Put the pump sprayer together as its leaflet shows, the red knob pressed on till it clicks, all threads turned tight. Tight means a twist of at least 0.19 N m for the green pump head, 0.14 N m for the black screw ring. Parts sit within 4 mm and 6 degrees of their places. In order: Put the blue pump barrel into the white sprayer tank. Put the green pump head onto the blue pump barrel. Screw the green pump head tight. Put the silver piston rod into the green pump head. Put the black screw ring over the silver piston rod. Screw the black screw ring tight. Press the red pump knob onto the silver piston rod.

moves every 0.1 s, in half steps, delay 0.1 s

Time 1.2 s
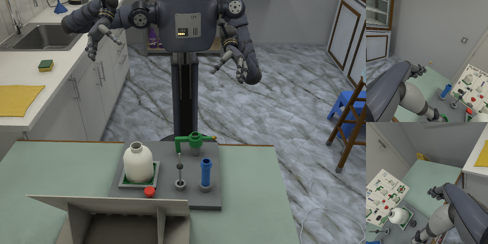C536 R420625548546556431411532467096t515488623i521606624m504606625r487607622l472604602e363629629 L536642524448552432426512566096t515512623i521394624m504394625r487393622l472396602e580686603

hold
R500496500 L500496500
R500486500e500486500 L500486500e500486500
R500472500e500474500 L500472500e500472502
R500462502e500462500 L500460502e500460502
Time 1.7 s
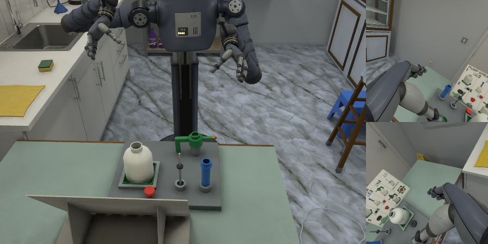C536 R420622548546556431411532467096t515488623i521606624m504606625r487607622l472604602e363626629 L536639524448552432426512566096t515512623i521394624m504394625r487393622l472396602e579683603

R500452502e500452500 L500452502e500456496
R502446500e500446498 L500446500e497452490
R502452500e500452498 L502452500e497456494
R500458500e500458500 L502460500e500460500
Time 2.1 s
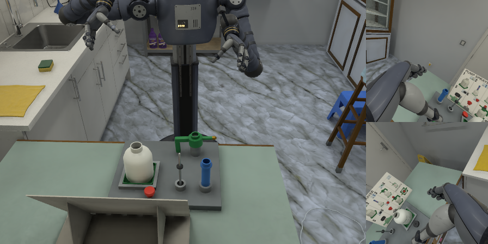C536 R420611548546556431411532467096t515488623i521606624m504606625r487607622l472604602e363615629 L536628524448552432426512566096t515512623i521394624m504394625r487393622l472396602e579673602

R500460500e500460500 L500460500e500460500
R500458500e500460500 L500458500e500458500
R500458500e500460500 L500460500e500458502
R500460500e500460502 L500462500e502460504
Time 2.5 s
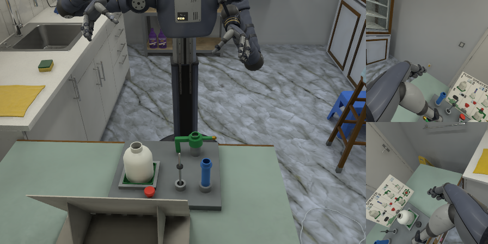C536 R420601548546556431411532467096t515488623i521606624m504606625r487607622l472604602e363606629 L536618524448552432426512566096t515512623i521394624m504394625r487393622l472396602e579664602

R500460500e500460500 L500460500e500458502
R500456502e500458500 L500456500e500456500
R500456502e500458500 L500456502e500456500
R500460500e500458500 L500458502e500458502
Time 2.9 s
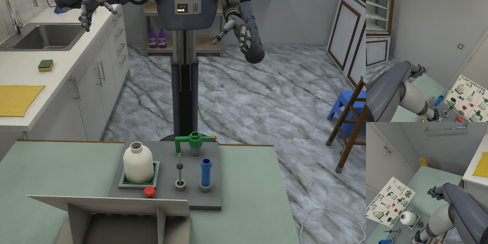C536 R420592548546556431411532467096t515488623i521606624m504606625r487607622l472604602e363597629 L536609525448552432426512566096t515512623i521394624m504394625r487393622l472396602e579655602

R500466500e500464502 L500466500e503462508
R502476500e500474502 L500476500e503470510
R502488500
hold
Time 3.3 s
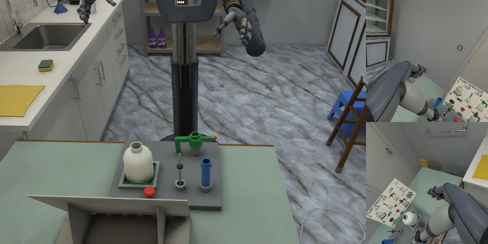C536 R420588548546556431411532467096t515488623i521606624m504606625r487607622l472604602e363591629 L536605525448552432426512566096t515512623i521394624m504394625r487393622l472396602e580649603

hold
hold
hold
hold
R500500502 B506500502
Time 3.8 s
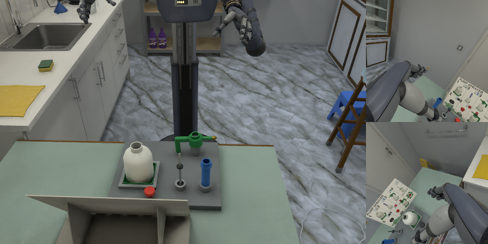C536 R420588548546556431411532467096t515488623i521606624m504606625r487607622l472604602e363591629 L536605524448552432426512566096t515512623i521394624m504394625r487393622l472396602e580649603

B518500507
B532500512
B544501517
B554501520
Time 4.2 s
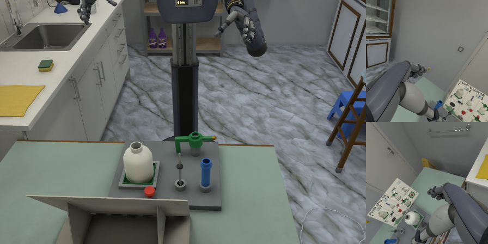C536 R423587538547556432412532465096t515488623i521606624m504606625r487607622l472604602e366592612 L540604518450552431424513564096t515512623i521394624m504394625r487393622l472396602e583649593

L505504488 B559501521
R504500496 B561501522
B559501522
B553501520
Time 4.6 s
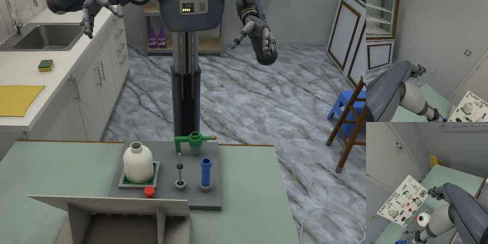C536 R435588505552556435414532459096t515488623i521606624m504606625r487607622l472604602e372591578 L553605493454552428420512559096t515512623i521394624m504394625r487393622l472396602e590649573

B545501517
R498496506 B534501513
B521500507
R496496512
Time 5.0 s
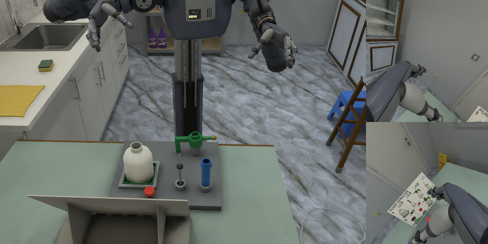C536 R445588484555557438416532456096t515488623i521606624m504606625r487607622l472604602e378591557 L564605477458552426418512555096t515512623i521394624m504394625r487393622l472396602e596649562

hold
hold
hold
hold
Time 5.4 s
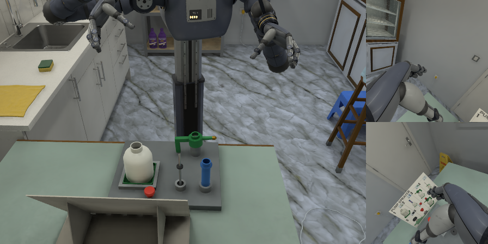C536 R444587486555556438417532455096t515488623i521606624m504606625r487607622l472604602e378592558 L563604479458552425418512555096t515512623i521394624m504394625r487393622l472396602e596649562

hold
hold
hold
hold
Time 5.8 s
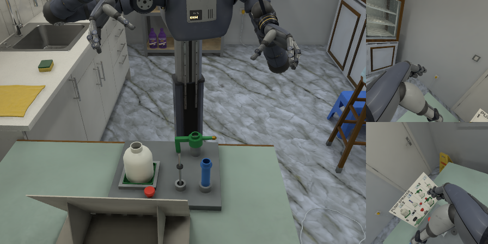C536 R445588484555556438416532455096t515488623i521606624m504606625r487607622l472604602e378592557 L563605477458552426418512555096t515512623i521394624m504394625r487393622l472396602e596649562

hold
E496504
E481521
E459543
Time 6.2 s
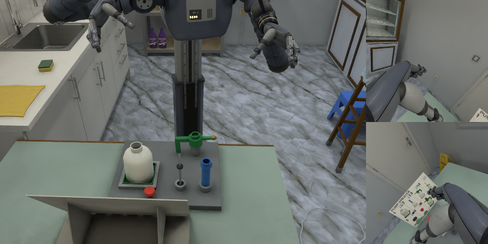C536 R445588485555556438416532455096t515488623i521606624m504606625r487607622l472604602e378592558 L563605478458552426418512555096t515512623i521394624m504394625r487393622l472396602e596649562

E446557
E452551
hold
hold
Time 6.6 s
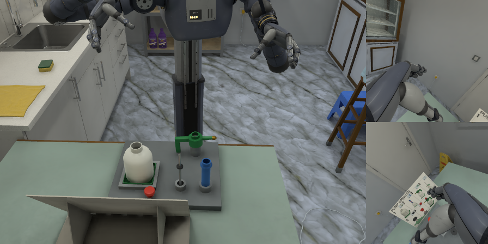C536 R445588485555556438416532455096t515488623i521606624m504606625r487607622l472604602e378592558 L563605478458552426418512555096t515512623i521394624m504394625r487393622l472396602e596649562

hold
hold
hold
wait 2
Rm500499500
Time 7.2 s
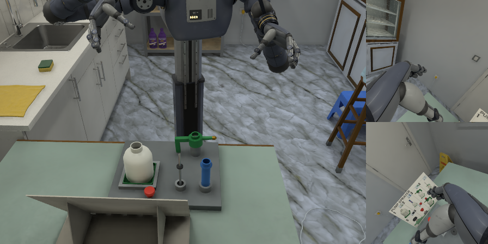C536 R445588485555556438416532455096t515488623i521606624m504606625r487607622l472604602e378592558 L563605478458552426418512555096t515512623i521394624m504394625r487393622l472396602e596649562

Ri498500500m500485500r500492501l500499501
Ri496500500m500453485r500462496l502480507
Ri495500500m501445465r502437471l505448498
Rm502458453r502447450l507438471
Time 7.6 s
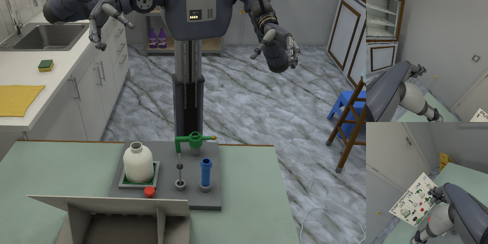C536 R445588485555556438416532455080t515488623i517606624m504561610r487566616l474580609e378592558 L563605478458552426418512555096t515512623i521394624m504394625r487393622l472396602e596649562

Ri498500500m502482464r502474451l505459452
Rr501495473l502486462
Rl500500482
hold
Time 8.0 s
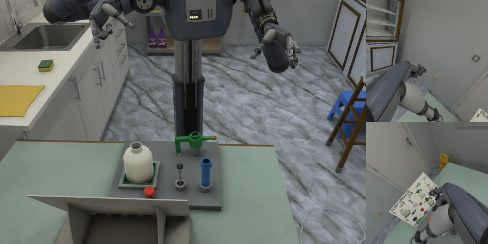C536 R445588485555556438416532455071t515488623i516605624m506543575r490540568l478538562e378592558 L563605478458552426418512555096t515512623i521394624m504394625r487393622l472396602e596649562

Rr500500499 L513500501500498500500
L535500501500492500500
Rr500501499 L558500504500486500500
L579500505500482500500
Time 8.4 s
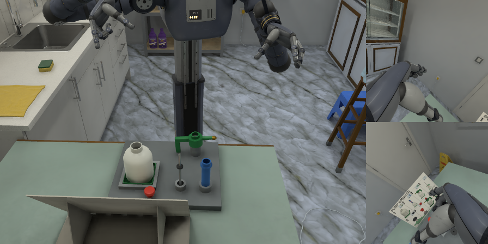C536 R445588485555556438417532455072t515488623i516605624m506543575r490540567l478539560e378592558 L570605478462552423415512551096t515512623i521394624m504394625r487393622l472396602e598649563

L590500509500480500500e534496525
L593500512500478500500e537496527
L589500515500478500500e532498526
L582500517500480500500e528498527
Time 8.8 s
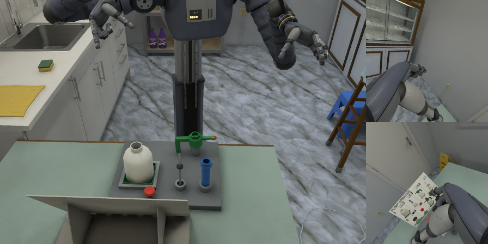C536 R445588485555556438417532455072t515488623i515605624m506543575r490540566l478539560e378592558 L590605480474552418408512537096t515512623i521394624m504394625r487393622l472396602e605648569

L569500516500482500500
L552500513500486500500
L531500510500492500500
L513500505
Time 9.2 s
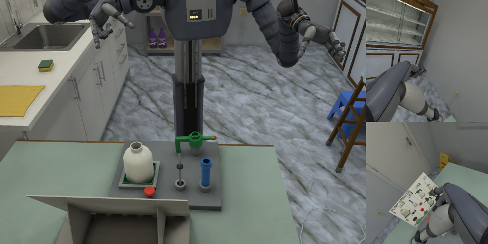C536 R445588485555556438416532455072t515488623i515605624m506543575r490540566l478539560e378592558 L602605483482552416405512527096t515512623i521394624m504394625r487393622l472396602e609648573

hold
hold
hold
hold
R504502501502498498500
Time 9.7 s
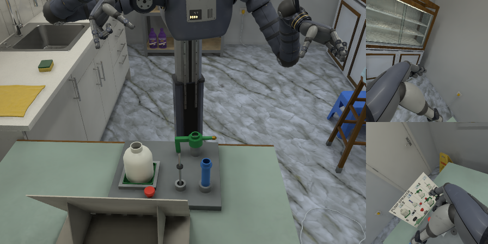C536 R445588485555556438417532455072t515488623i515605624m506543575r490540566l478539560e378592558 L603605483483552416405512527096t515512623i521394624m504394625r487393622l472396602e609648573

R513506501503496493500
R519512502506492490500
R528516504509488486500
R536518506512484479500
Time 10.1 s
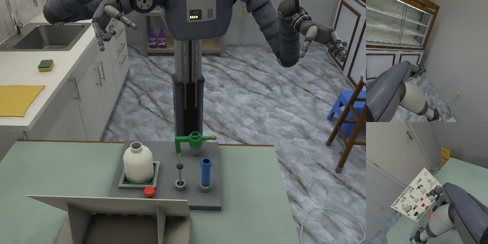C536 R449590485562554444422540452072t515488623i515606624m506543575r490540566l478539560e378593558 L603605483483552416405512527096t515512623i521394624m504394625r487393622l472396602e609648573

R545520509515482474500
R552518513516480470500
R559514516519478463500e503528497
R564510521521478456500 L500500500
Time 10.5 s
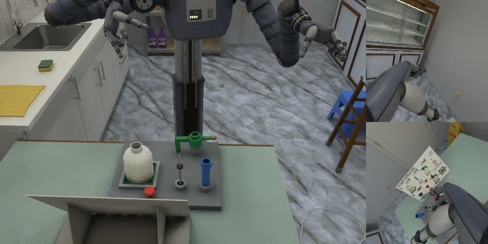C536 R461594489581544460441562449072t515488623i515606624m506543575r490540566l478539560e378596557 L603605483483552416405512527096t515512623i521394624m504394625r487393622l472396602e609648573

R569502524524476452500
R572490527527476445500
R570476528528478439500
R567464526530480432500
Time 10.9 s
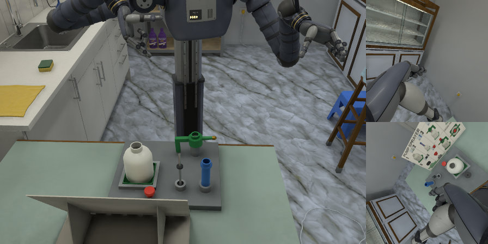C536 R477590495597512481480588456072t515488623i515606624m506543575r490540566l478539560e380602557 L603605483483552416405512527096t515512623i521394624m504394625r487393622l472396602e609648573

R560450522533482427500
R548436514537484424500e516542488
R533428501542488421500e518542488
R517424486548492418500e520542487
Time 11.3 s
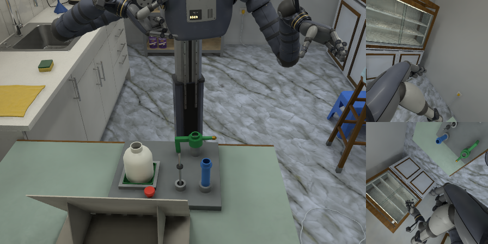C536 R488575498592462488536592483072t515488623i515606624m506543575r490540566l478539560e382610554 L603605483483552416405512527096t515512623i521394624m504394625r487393622l472396602e609648573

R504424472551496417500e520540487
R493432459559496422500e521536483
R486446448564494427500e520530481
R485462440567494434500e520526479
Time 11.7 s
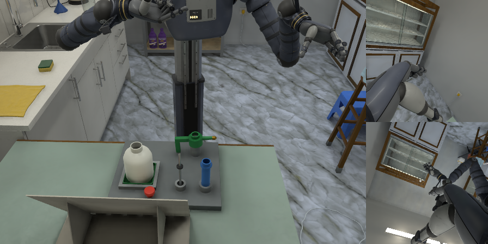C536 R485558487554426460584549522072t515488623i515606624m506543575r490540566l478539560e386616551 L603605483483552416405512527096t515512623i521394624m504394625r487393622l472396602e609648573

R487482431573494439500e520522477
R490500424577494442500e521520475
R495520419581494448500e521518475
R502542418582494455500e523516473
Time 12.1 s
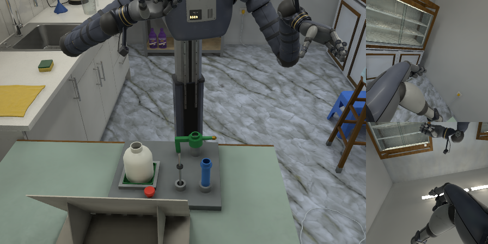C536 R482559471530440426592500538072t515488623i515606624m506543575r490540566l478539560e391620545 L603605483483552416405512527096t515512623i521394624m504394625r487393622l472396602e609648573

R513562421586492461500e523514473
R526580431587490467500e523510473
R537594445586490473500
R546604459587488479500
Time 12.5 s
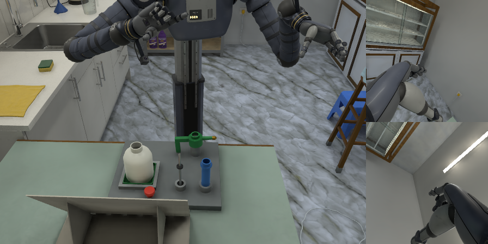C536 R487578455526489404584453528072t515488623i515606624m506543575r490540566l478539560e396623539 L603605483483552416405512527096t515512623i521394624m504394625r487393622l472396602e609648573

R552608476591490484500e524504468
R547600490584496492500e528510469
R536586498570502501500e529510471
R524578499559506510500e529506473
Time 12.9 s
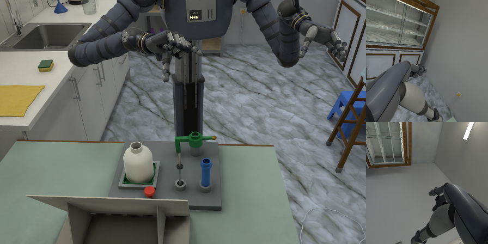C536 R497602452530544415579439497072t515488623i515606624m506543575r490540566l478539560e402625533 L603605483483552416405512527096t515512623i521394624m504394625r487393622l472396602e609648573

R519578502553504517500e531508473
R519580510546500523500e533510474
R518580515542496526500e533510474
R518580518537492529500e536510476
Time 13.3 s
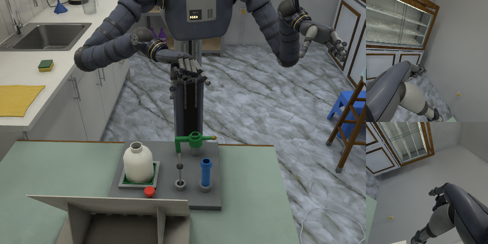C536 R501620454520575437587457477072t515488623i515606624m506543575r490540566l478539560e409627527 L603605483483552416405512527096t515512623i521394624m504394625r487393622l472396602e609648573

R519582520530484534500e538512477
R517576521524476534500e538512479
R517566523519472531500e535510482
R515554521514470526500e531508483
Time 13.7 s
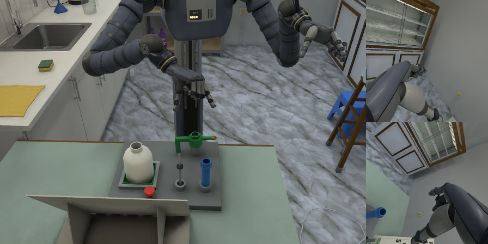C536 R505637460508589455598484486072t515488623i515606624m506543575r490540566l478539560e417629523 L603605483483552416405512527096t515512623i521394624m504394625r487393622l472396602e609648573

R513544522513472520500e526506486
R511536520512476516500e522506489
R510526518509480512500e521504491
R507520515506484509500e515504495
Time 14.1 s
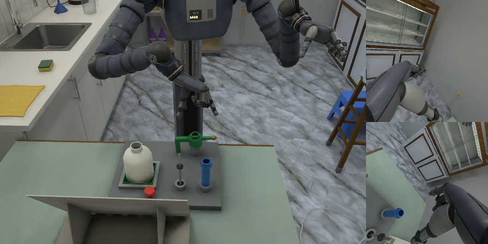C536 R507646464504593464600497504072t515488623i515606624m506543575r490540566l478539560e422631520 L603605483483552416405512527096t515512623i521394624m504394625r487393622l472396602e609648573

R506514511504488507500e511502495
R504508507503492503500e507502496
hold
hold
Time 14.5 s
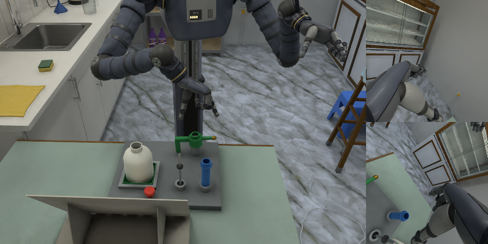C536 R508648466504594466599500511072t515488623i515606624m506543575r490540566l478539560e423631520 L603605483483552416405512527096t515512623i521394624m504394625r487393622l472396602e609648573

R498500500
hold
R500500500t500502500i500499500
R507502484502500498500t500510501i500491501
R515508464500498492500t500513501i500488501
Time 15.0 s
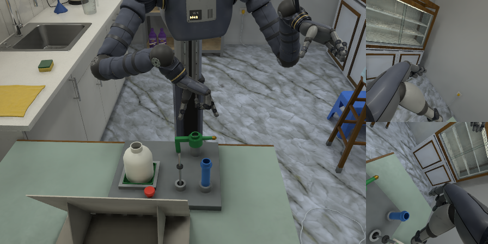C536 R508648465504594466599499510066t515491624i516602624m506543575r490540566l478539560e424631519 L603605483483552416405512527096t515512623i521394624m504394625r487393622l472396602e609648573

R522528450t500515501i500484501
R524552443t500513500i500486500
R521572455500500502500t500513500i500486500
R515582474499500506500t500507500i500494500l501501499
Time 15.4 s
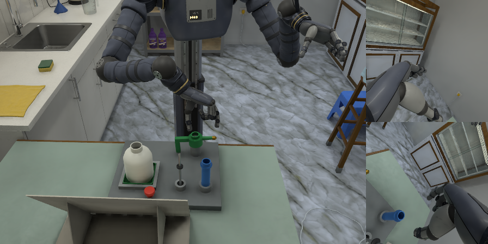C536 R513656455507594467599496511042t515507624i516585625m506543575r490540566l478539560e432633517 L603605483483552416405512527096t515512623i521394624m504394625r487393622l472396602e609648573

R506572490499502506500t500502500
R502552498499502504500t500503500i500496500
R500528500t501515498i501484498m500500498r500500498l500500498
R500512500t500503500i500498500m500501500r500499500l500499500
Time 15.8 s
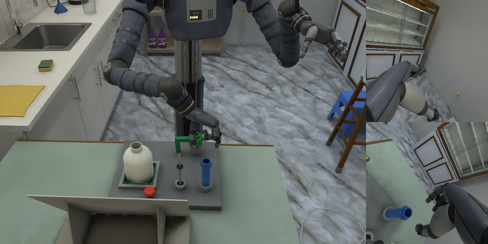C536 R514670452504594467599500511028t515516624i516575625m506543574r490540566l479539559e434636519 L603605483483552416405512527096t515512623i521394624m504394625r487393622l472396602e609648573

R500502500r500500501
Rm500500501r500500501l500500501
Ri499503500
R500514500
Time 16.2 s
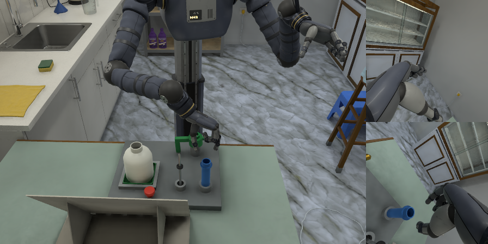C536 R514671452504594466599500511030t515515624i515578625m506544574r490540566l479539559e434636519 L603605483483552416405512527096t515512623i521394624m504394625r487393622l472396602e609648573

R500536500498500500500
R500550500
R500552498
R500546500
